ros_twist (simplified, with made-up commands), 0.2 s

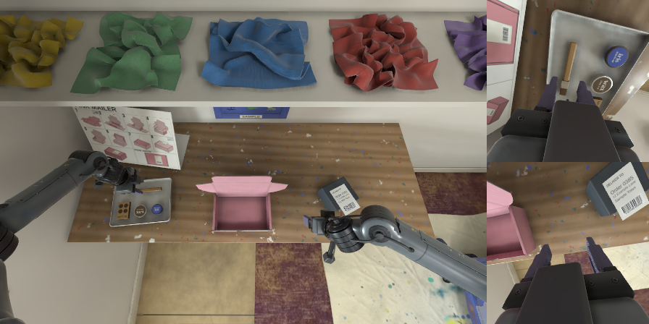R 288 -264 181, 27 0 -96, 1 -100 0, 70. L 433 452 79, 0 0 -100, -99 -11 0, 41. Base. Camera 216 0 937, 36 0 -93, 0 -100 0

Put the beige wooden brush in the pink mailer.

right_twist: {linear: {x: 0.000, y: 0.000, z: 0.000}, angular: {x: 0.00, y: 0.00, z: 0.00}}
right_gripper: {position: 0.070}
left_twist: {linear: {x: 0.000, y: 0.008, z: -0.085}, angular: {x: 0.00, y: 0.00, z: 0.00}}
left_gripper: {position: 0.041}
cmd_vel: {linear: {x: 0.000, y: 0.000}, angular: {z: 0.00}}
